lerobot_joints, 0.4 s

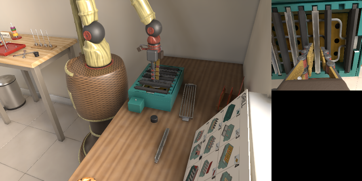R joints 49 -7 40 116 0 31 -5, 279 -286 890, 0 0 -100, -69 -73 0, 19. Torso joints 181. Base. Camera -136 -1169 1458, 27 79 -55, 93 -36 -6
{"j1.pos": 49.0, "j2.pos": -7.3, "j3.pos": 39.9, "j4.pos": 116.1, "j5.pos": -0.1, "j6.pos": 31.1, "j7.pos": -5.5, "grip.pos": 15, "t1.pos": 181.0, "forward.pos": 0.0, "left.pos": 0.0, "turn_left.pos": 0.0}

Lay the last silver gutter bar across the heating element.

{"j1.pos": 51.3, "j2.pos": -8.4, "j3.pos": 37.7, "j4.pos": 115.6, "j5.pos": -0.2, "j6.pos": 34.8, "j7.pos": -2.0, "grip.pos": 20, "t1.pos": 181.0, "forward.pos": 0.1, "left.pos": -0.1, "turn_left.pos": 0.0}
